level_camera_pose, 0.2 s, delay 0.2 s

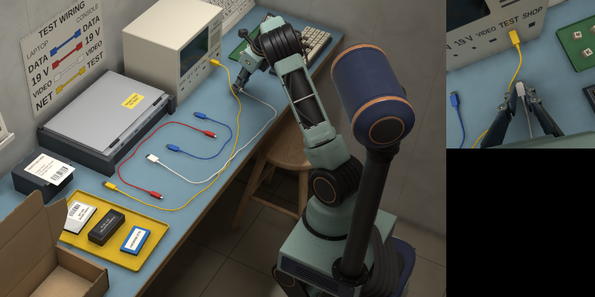R 102 1386 1816, -30 93 21, 58 0 82, 20. Base. Camera 1412, 2 68 74, 100 -4 0
R525847704470593521558500582020 B500500500

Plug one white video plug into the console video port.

R532838699469593520556501583000
